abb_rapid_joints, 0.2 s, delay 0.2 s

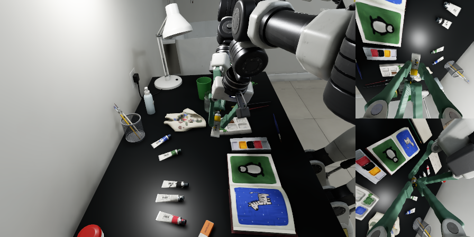R joints 138 18 -113 104 -27 2 -155, 580 88 197, 15 66 -73, 38 64 66, 12. L joints 131 34 -95 114 -70 -7 82, 583 129 168, 26 -26 -93, 97 7 25, 21. Torso joints 354. Camera 597 687 582, 16 -80 -58, -99 -12 -11
T_ROB_R: MoveAbsJ [138.1,18.2,-112.7,104.2,-26.8,1.8,-154.7], vmax, fine, tool0;
T_ROB_R: g_MoveTo 12.0;
T_ROB_L: MoveAbsJ [130.9,34.0,-94.7,114.4,-69.6,-7.1,82.1], vmax, fine, tool0;
T_ROB_L: g_MoveTo 20.5;
Set_torso [354.0];

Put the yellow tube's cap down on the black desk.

T_ROB_R: MoveAbsJ [138.8,18.8,-112.6,105.0,-27.0,2.1,-154.4], vmax, fine, tool0;
T_ROB_R: g_MoveTo 0.1;
T_ROB_L: MoveAbsJ [130.9,34.0,-94.7,114.4,-69.6,-7.1,82.2], vmax, fine, tool0;
T_ROB_L: g_MoveTo 17.2;
